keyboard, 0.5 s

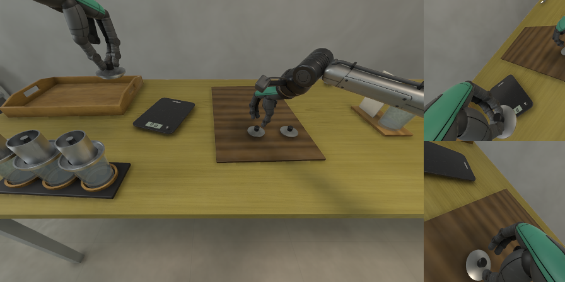R 156 313 441, 0 100 1, -34 -1 94, 33, tips 15 23 124, 24 71 125, 6 71 126, -10 40 66, -21 39 59. L -223 113 368, 0 100 1, -35 1 -94, 9, tips 15 -34 124, 25 -59 126, 6 -57 125, -10 -43 56, -22 -42 51. Base. Head 0 24. Camera 532, 0 68 73, 100 0 0

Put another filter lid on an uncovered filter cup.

R> f31 w1 L> x9 index -1 2 -1 middle 0 -1 1
